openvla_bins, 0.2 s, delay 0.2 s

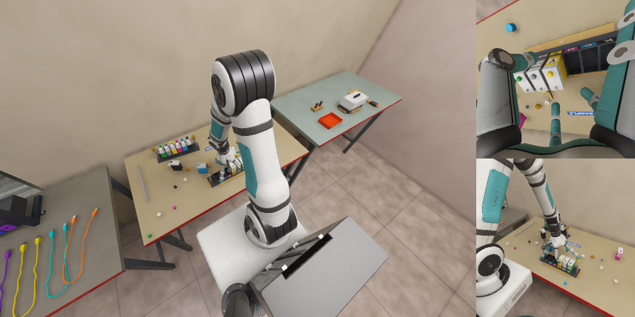R -44 28 910, 18 46 87, -76 -50 42, 94, tips 0 -55 146, 113 -37 129, 32 44 147, -32 45 146, -112 -37 129. Base. Camera 861, 0 -58 -82

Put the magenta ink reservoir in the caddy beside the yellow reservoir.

139 92 145 128 127 127 152 128 128 128 128 128 128 128 128 128 128 128 128 128 128 128 128 128 128
